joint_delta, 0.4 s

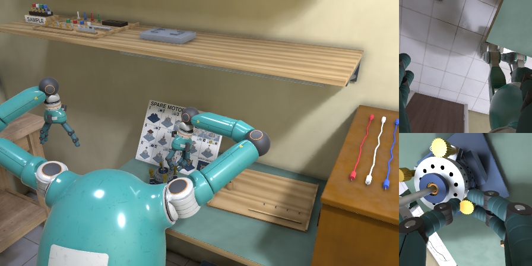R joints 128 75 -78 117 -57 80 -68, 408 -111 981, -13 27 -96, 72 -64 -27, 9, tips 0 -13 146, 12 10 146, -12 14 147. L joints 125 109 -53 121 -51 116 -37, 320 342 1095, 0 0 -100, 0 -100 0, 126, tips 0 75 145, 12 -74 147, -12 -74 147. Torso joints 375. Camera -834 -500 1815, 86 20 -46, 22 -98 0

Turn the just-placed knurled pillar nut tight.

R547501435497516474992491t500509496i500497499m500493497 L498501499502499498499500 T501
